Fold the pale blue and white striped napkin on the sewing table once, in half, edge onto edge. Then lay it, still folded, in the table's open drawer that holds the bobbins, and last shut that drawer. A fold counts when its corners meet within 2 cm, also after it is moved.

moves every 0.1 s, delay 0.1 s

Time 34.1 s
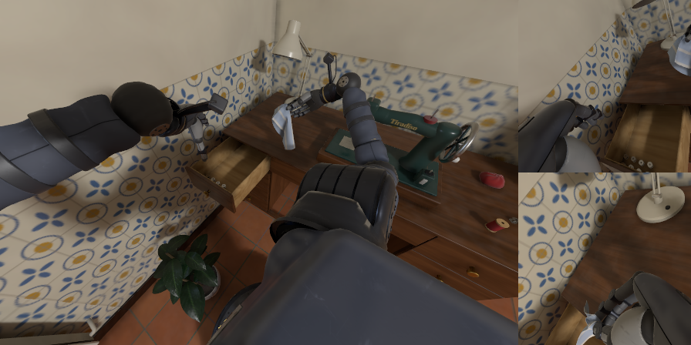C550 R529593414411545489511544589000t515540624i520555626m504554626r488548622l473549609e581595324 L462576342508597521515520403096t515512623i521394624m504394625r487393622l472396602e408537246

hold
hold
hold
hold
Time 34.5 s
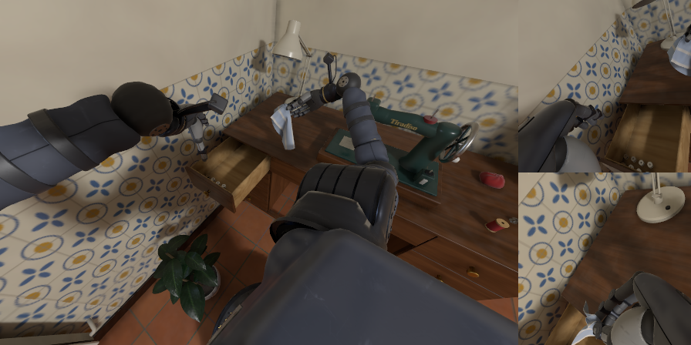C550 R529593414411545489511544589000t515540624i520555626m504554626r488548622l473549609e581595324 L462576342508597521515520403096t515512623i521394624m504394625r487393622l472396602e408537246

hold
hold
hold
hold
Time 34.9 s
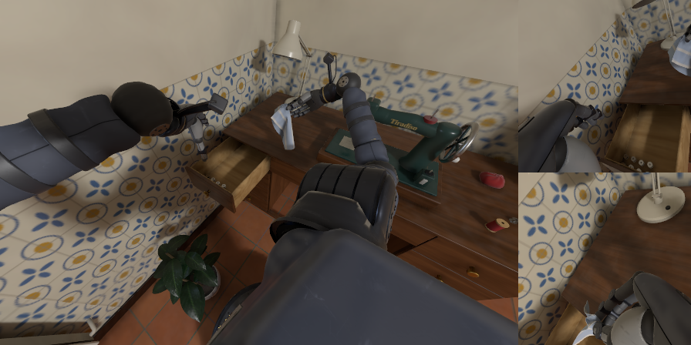C550 R529593414411545489511544589000t515540624i520555626m504554626r488548622l473549609e581595324 L462576342508597521515520403096t515512623i521394624m504394625r487393622l472396602e408537246

hold
hold
hold
R501507502
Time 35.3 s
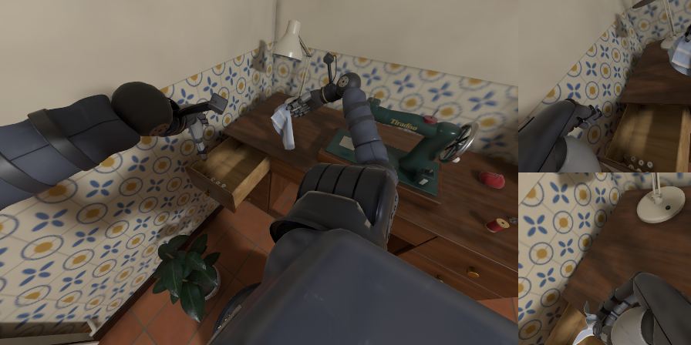C550 R529593414411545489511544589000t515540624i520555626m504554626r488548622l473549609e581595324 L462576342508597521515520403096t515512623i521394624m504394625r487393622l472396602e408537246

R503516505e501501498
R505525508500501499500
R507529510500503498500
R510529515500507496500
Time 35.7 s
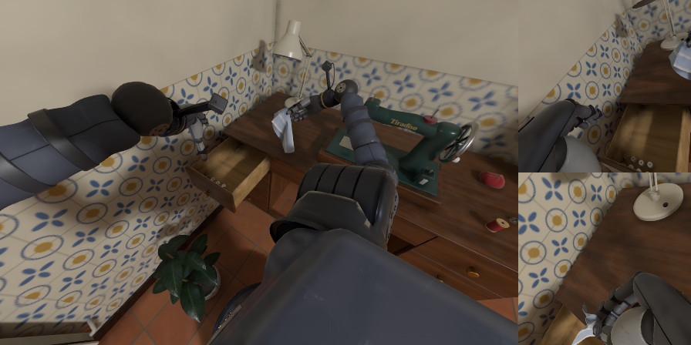C550 R531601416412546490512544589000t515540624i520555626m504554626r488548622l473549609e581596324 L462576342508597521515520403096t515512623i521394624m504394625r487393622l472396602e408537246

R512525519500510494500
R513523521499512492500
R513522521499513492500
R514522522500514492500
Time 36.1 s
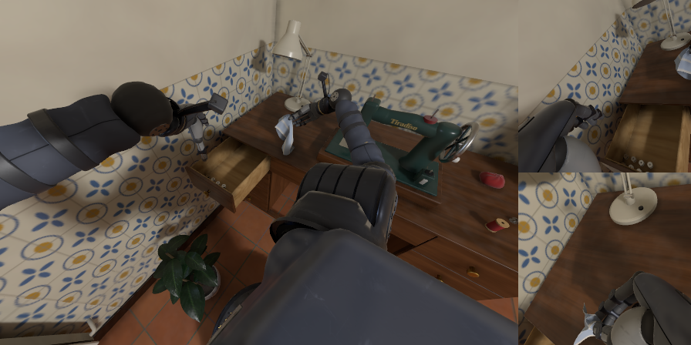C550 R537614426416555504532542585000t515540624i520555626m504554626r488548622l473549609e580596325 L462576342508597521515520403096t515512623i521394624m504394625r487393622l472396602e408537246

R513522522500515492500
R512521520498515492500
R511519518497516493500
R510518517497517494500
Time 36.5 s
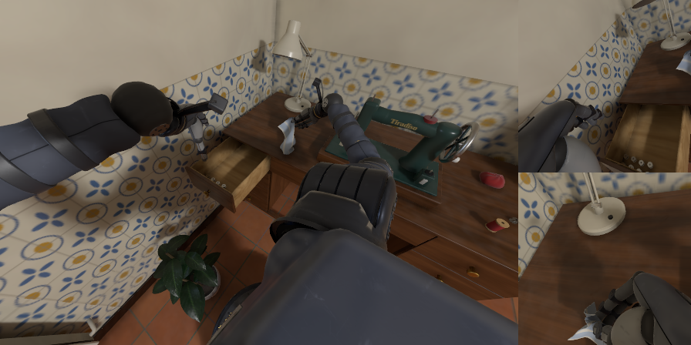C550 R543624436426564520555539574000t515540624i520555626m504554626r488548622l473549609e578594328 L462576342508597521515520403096t515512623i521394624m504394625r487393622l472396602e408537246

R510518516497517494500
R509518517497517494500
R509518517496517494500e489491516
R509518516496516495500e487491516
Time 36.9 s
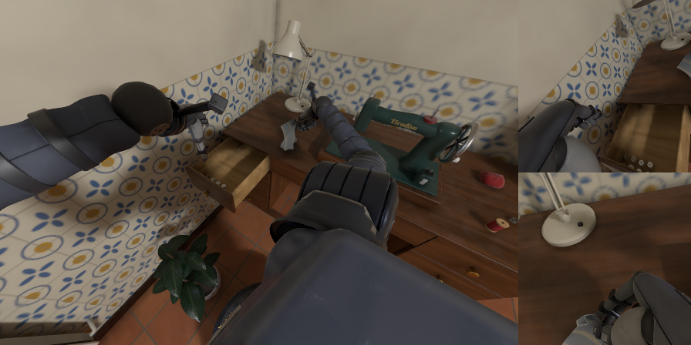C550 R547631443437570533572538558000t515540624i520555626m504554626r488548622l473549609e575593332 L462576342508597521515520403096t515512623i521394624m504394625r487393622l472396602e408537246

R508515514497515495500
R506511511498511496500
R504507507499507497500
R502503503
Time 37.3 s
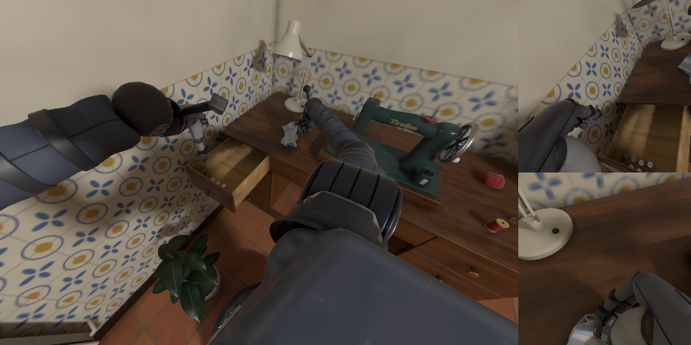C550 R551638449450576541585534541000t515540624i520555626m504554626r488548622l473549609e568590339 L462576342508597521515520403096t515512623i521394624m504394625r487393622l472396602e408537246

R500500500500501500500
hold
R500500500
hold
hold
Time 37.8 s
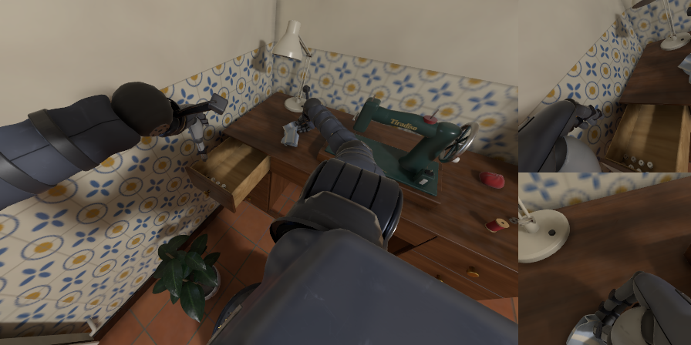C550 R551638450450576542585534540000t515540624i520555626m504554626r488548622l473549609e567590340 L462576342508597521515520403096t515512623i521394624m504394625r487393622l472396602e408537246

Rm500504500r501504500l499503500
hold
Rm500504500r501504500l499503500
Rm500504500r500504500l500503500
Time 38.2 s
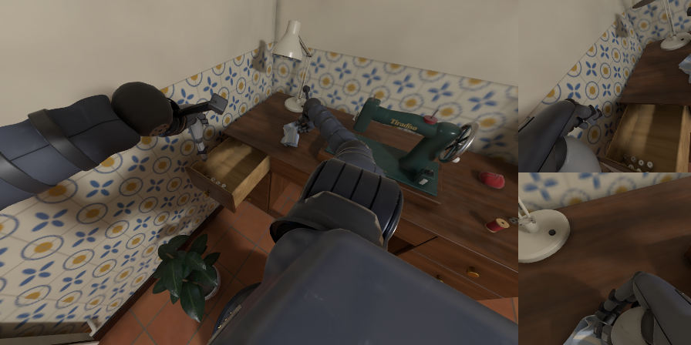C550 R551638450450576542585534540001t515541623i520554626m504559626r488551622l472552609e567590340 L462576342508597521515520403096t515512623i521394624m504394625r487393622l472396602e408537246

Rm500503499r500504500l500503500
Rr500504500l500504500
Rr500504500l500504500
Rr499504500l500504500
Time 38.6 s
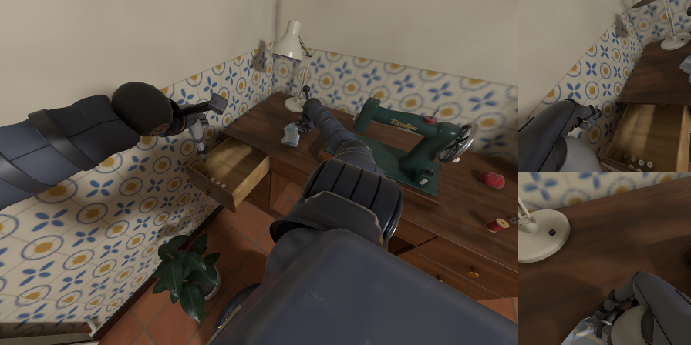C550 R551638450450576542585534540002t515541623i521555626m504562625r489556622l472556609e568590340 L462576342508597521515520403096t515512623i521394624m504394625r487393622l472396602e408537246

Rr499504500l500504500
Rr499504500l500504500
Rr500504500l500505500
Rr500505500l500505500
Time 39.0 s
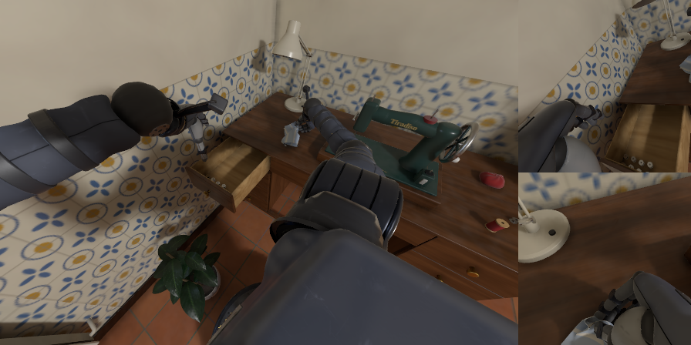C550 R551638450450576542585534540002t514541623i521555626m504563625r488562622l472562609e568590340 L462576342508597521515520403096t515512623i521394624m504394625r487393622l472396602e408537246

Rt501496501i500502499m500498500r500500499l500502500
Rt501479501i501518499m500507500r500507500l500508500
Rt501473501i501523498m499512500r500509500l500510500
Rt500481501i500517500m500510500
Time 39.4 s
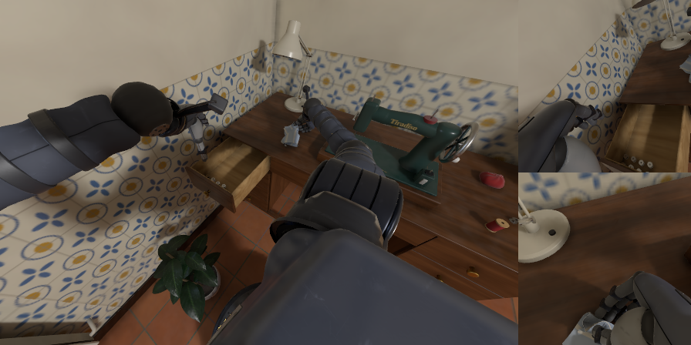C550 R551638450450576542585534540020t515530624i521564625m504566625r488567622l472568609e568590340 L462576342508597521515520403096t515512623i521394624m504394625r487393622l472396602e408537246

Rt500495500i500504501m500504500
Rt500503500i500497501
hold
hold
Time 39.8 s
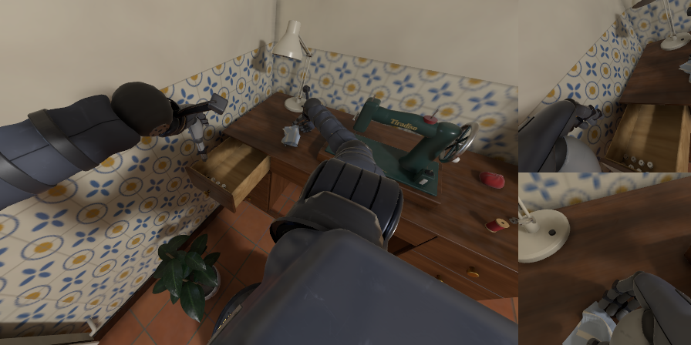C550 R551638450450576542585534540037t515521624i521572625m504573626r488573622l472574609e568590340 L462576342508597521515520403096t515512623i521394624m504394625r487393622l472396602e408537246

R500499499
R500492499
R500485498
R501476493498497497500
R503472486497494494500
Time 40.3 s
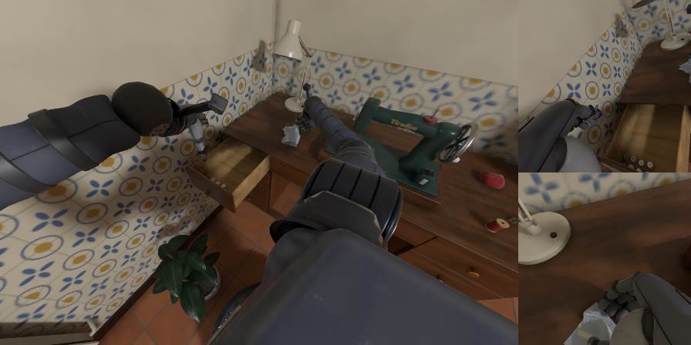C550 R551634449450576541585534540036t515521624i521572625m504573626r488573622l472574609e570588339 L462576342508597521515520403096t515512623i521394624m504394625r487393622l472396602e408537246

R504476479496491492500
R505483474495489490500
R505486473494488489500
R505487473494487489500
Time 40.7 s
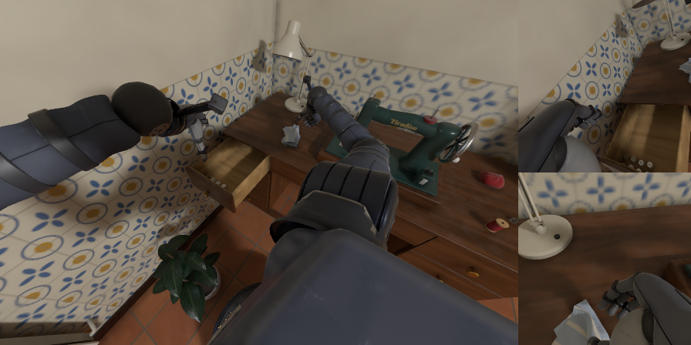C550 R553625441455584531583527548036t515521624i521572625m504573626r488573622l472574609e576586336 L462576342508597521515520403096t515512623i521394624m504394625r487393622l472396602e408537246

R504487472494487489500
R504488472494488490500
R504488474495489490500
R504489477495490491500
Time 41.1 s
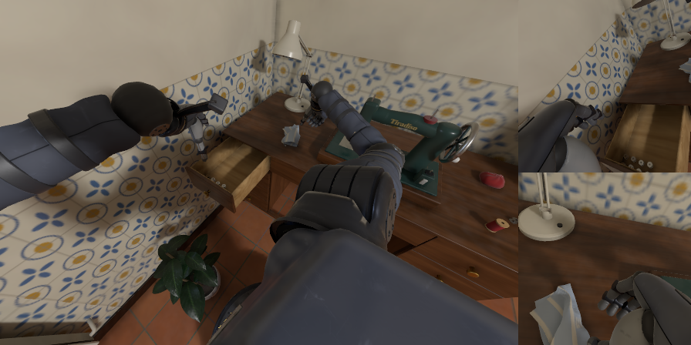C550 R555620428465592516577518562036t515521624i521572625m504573626r488573622l472574609e582585330 L462576342508597521515520403096t515512623i521394624m504394625r487393622l472396602e408537246

R503492483496492493500e508495494
R501495489497495496500
R500498494498497498500
R500499498
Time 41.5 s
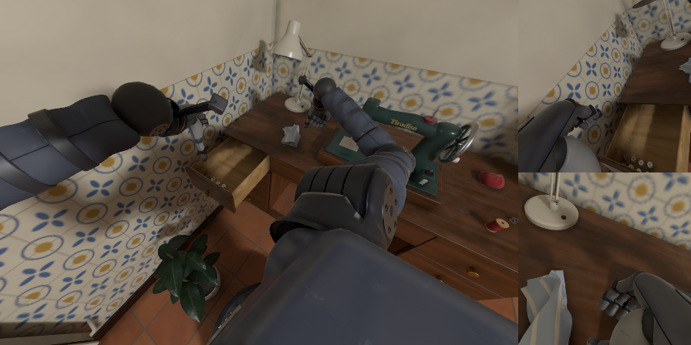C550 R557616420474596507570514570036t515521624i521572625m504573626r488573622l472574609e586584327 L462576342508597521515520403096t515512623i521394624m504394625r487393622l472396602e408537246

R500500500500500500500
hold
hold
Rt499496501i499505501m500496498r500499500
Rt500486502i498516502m500483487r500487493l501495499
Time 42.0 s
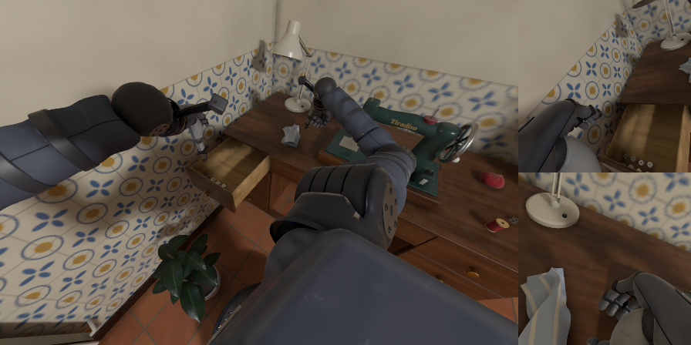C550 R557616419474596506570514570037t515520625i521573626m504572625r488573622l472574609e586584327 L462576342508597521515520403096t515512623i521394624m504394625r487393622l472396602e408537246

Rt500476500i496525500m501475471r502471475l504478490
Rt500473498i495526497m502477457r502470456l507465469
Rt500480497r503484456l505474459
Ri498508498m501497484r501496475l502489464
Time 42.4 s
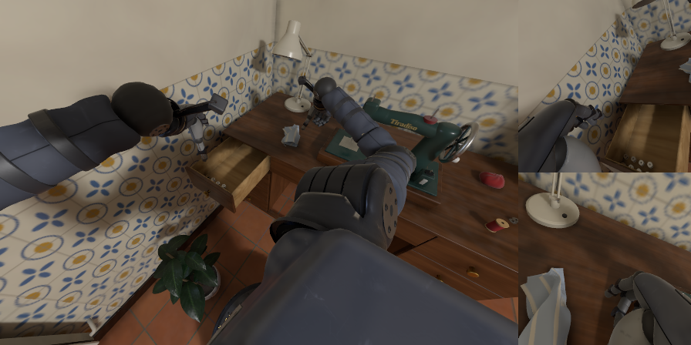C550 R557616419474596506570514570063t515494625i516601625m506544586r490540585l478543587e586584327 L462576342508597521515520403096t515512623i521394624m504394625r487393622l472396602e408537246

Rm500499494l501499484
Rm500501495r500500498
Rt500503501i500496501r500501496l500501497
R498501501500498499500t500511501i500489501
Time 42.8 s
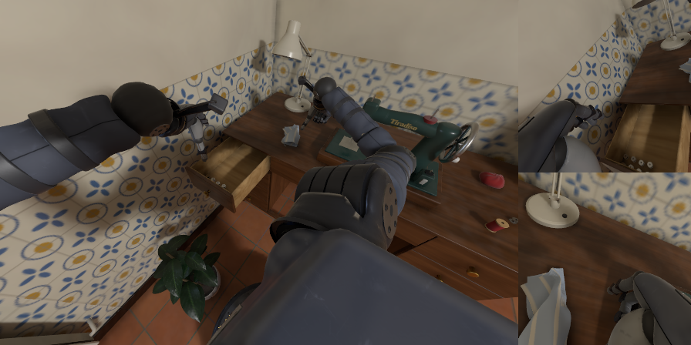C550 R557616419474596506570514570071t515488623i515605624m506543575r490540569l479538563e586584327 L462576342508597521515520403096t515512623i521394624m504394625r487393622l472396602e408537246

R496503503500495498500i500488501
R493505505501490497500t500512500i500490499
R491507506501487497500t500501500i499500500
R490508507501485496500t500510501i500492501m500500499r500500499l500500499
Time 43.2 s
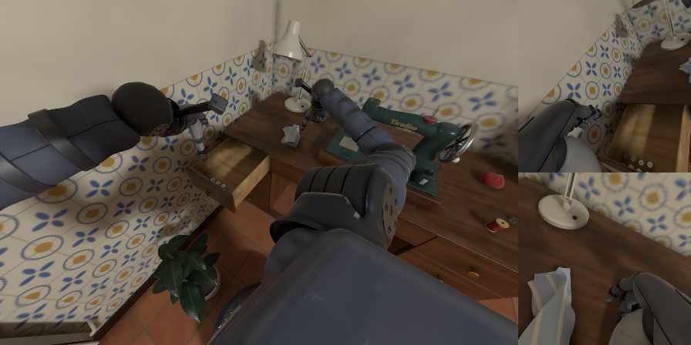C550 R554619421478597504561511579051t515501624i515591625m506544574r490540566l478539560e586583328 L462576342508597521515520403096t515512623i521394624m504394625r487393622l472396602e408537246

R489508508501484495500t500502500i500498500m500499500r499500500l501500500
R488508509501483495500t500510500i500490500m500500499r500500499l501500499
R487509509502483496500t501514499i501486499m500500497r500500497l500500497e499493505
R488509508502484496500t500501500i500499500m500500501r500500501l500499500
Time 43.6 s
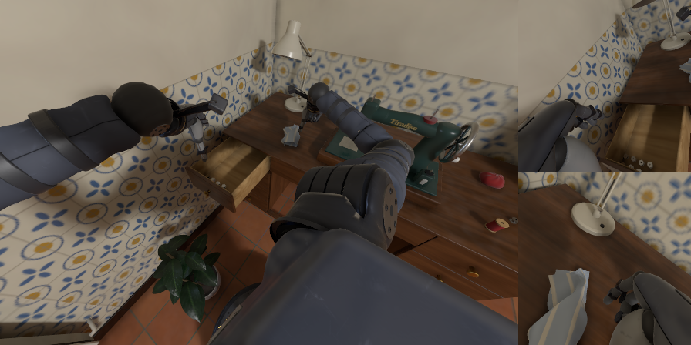C550 R550623425484599501540506592035t515512625i515580626m506544572r490540564l479539558e585581330 L462576342508597521515520403096t515512623i521394624m504394625r487393622l472396602e408537246

R489508508501484495500t500495500i500507500l500500501
R489509508501483495500r500500502
R488509508502483496500l500500501
R487509508502484496500
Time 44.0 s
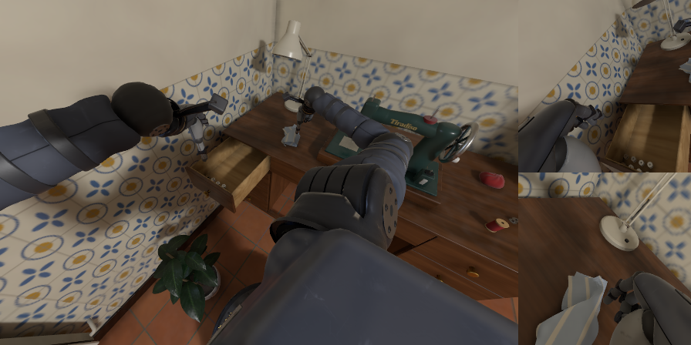C550 R545627429491600499515502599043t515507625i515587626m506543574r490540566l479539559e583578333 L462576342508597521515520403096t515512623i521394624m504394625r487393622l472396602e408537246

R488508508501484496500
R489508508501484496500
R490507507501486496500
R492505505501490497500e496490507
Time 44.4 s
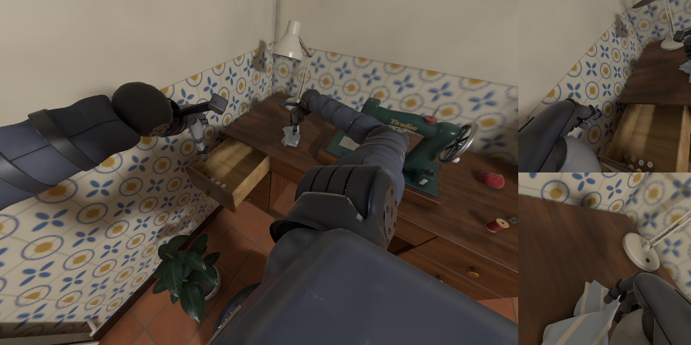C550 R540630432498600499492501600043t515507625i515587626m506543574r490540566l478539560e581575337 L462576342508597521515520403096t515512623i521394624m504394625r487393622l472396602e408537246

R495503503501493498500
R498502501
hold
hold
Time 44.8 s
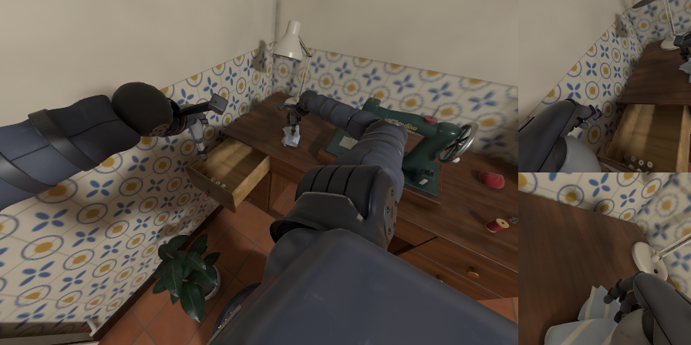C550 R539631433500600500486500599043t515507625i515587626m506543574r490540566l478539560e580572339 L462576342508597521515520403096t515512623i521394624m504394625r487393622l472396602e408537246

R500504500
R500509499
R500513500
R500515500
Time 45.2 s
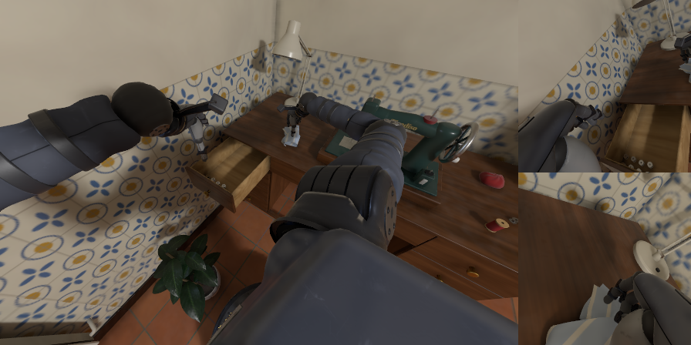C550 R539634433500600500486500599043t515507625i515587626m506543574r490540566l478539560e580573339 L462576342508597521515520403096t515512623i521394624m504394625r487393622l472396602e408537246

R499515500500499500500
R500515499
R500513499
R500511500
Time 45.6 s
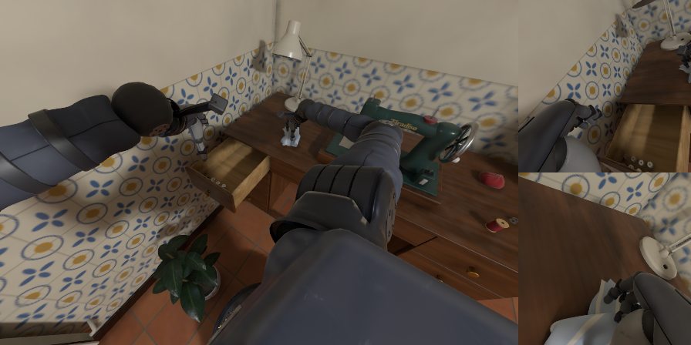C550 R539642433500600500485500599043t515507625i515587626m506543574r490540566l478539560e578574339 L462576342508597521515520403096t515512623i521394624m504394625r487393622l472396602e408537246

R500506500
hold
hold
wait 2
R500500500
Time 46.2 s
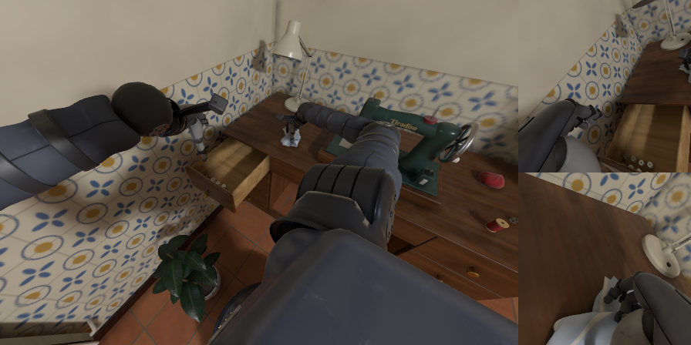C550 R539643433500600500485500599043t515507625i515587626m506543574r490540566l478539560e578575340 L462576342508597521515520403096t515512623i521394624m504394625r487393622l472396602e408537246

R500501500
hold
R500501500
Rt500503500i500498500m500500499
Rt500509500i500492500m500500497r500500498l501501498
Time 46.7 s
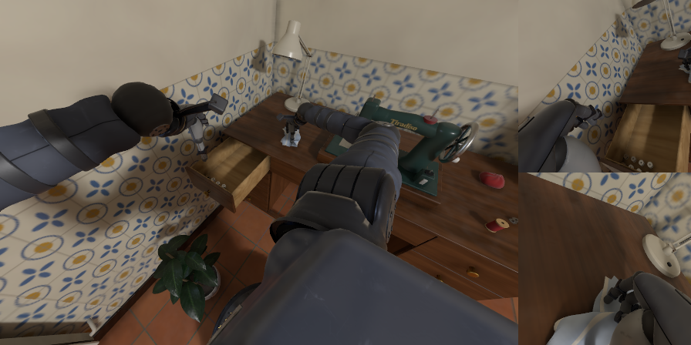C550 R539644433500600500485500599043t515507625i515587626m506543574r490540566l478539560e577575340 L462576342508597521515520403096t515512623i521394624m504394625r487393622l472396602e408537246

R500500500t501514499i501487499r500500497
Rt500511499i500490499m500500497r500500497l501500497
Rt500508499i500493499m500500497r500500497l500500497
Rt500505500m500500497r500500497
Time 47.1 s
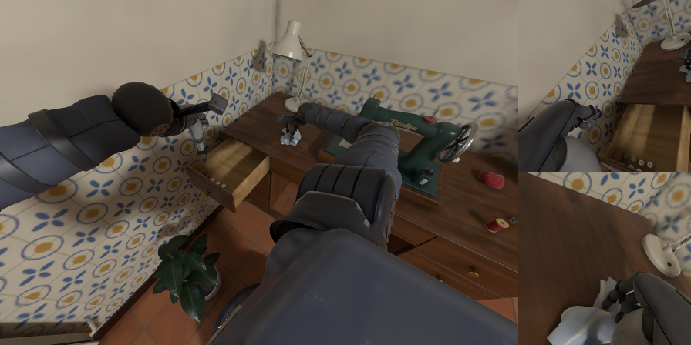C550 R539644433500600500485500599025t516519624i516575625m506544571r490540563l479539557e577575340 L462576342508597521515520403096t515512623i521394624m504394625r487393622l472396602e408537246

Rt500503500m500500497r500500497l500500498
R500500499r500501498l500501498
Rr500501500l500501500
Rm500500502r500501501l500500501
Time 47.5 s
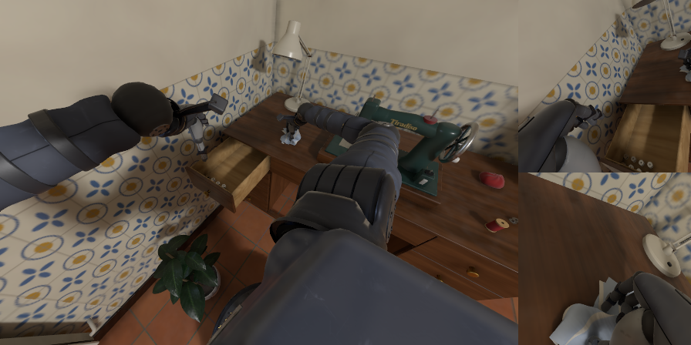C550 R539644433500600500485500599020t515523624i515573625m506544568r490540560l479540554e577575340 L462576342508597521515520403096t515512623i521394624m504394625r487393622l472396602e408537246

Rt500499501i500500501
Rt499490502i499509502m500500503r500500502l500500502
Rt499475501i499523501m500500504r499500503l500500502
R500501500t500468499i500528499m500500504r499501503l500500503
Rt501472496i501525496m500500503r500500502
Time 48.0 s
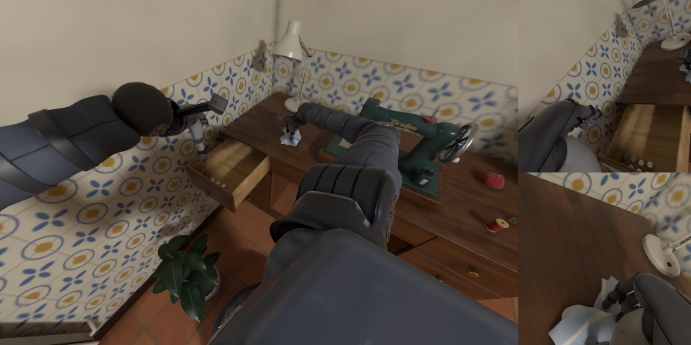C550 R539644433500600500485500599035t515513626i515583627m506543571r490541562l478540556e578575340 L462576342508597521515520403096t515512623i521394624m504394625r487393622l472396602e408537246

Rt501481495i501516495r500500502
Rt501492497i501508497
Rt499500500i500501500r500499501l501499501
Rt500504501i500499500r500499501
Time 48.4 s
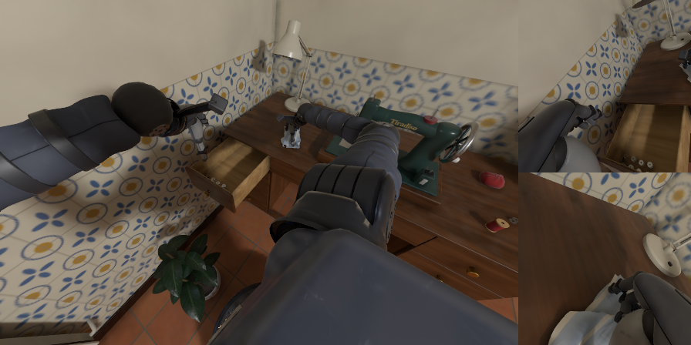C550 R539644433500600500485500599076t516484622i516607623m506543574r490541565l478540559e577575340 L462576342508597521515520403096t515512623i521394624m504394625r487393622l472396602e408537246

hold
Rt500502501
hold
hold
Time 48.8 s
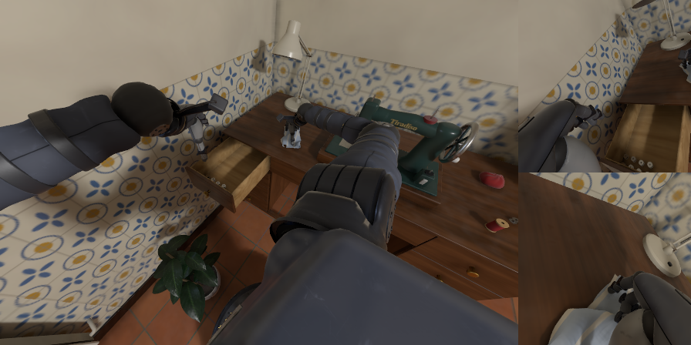C550 R539644433500600500485500599072t515488623i516606623m506543574r490540566l479539559e577575340 L462576342508597521515520403096t515512623i521394624m504394625r487393622l472396602e408537246

hold
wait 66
R500492500
R500482499
R500474498500502500500
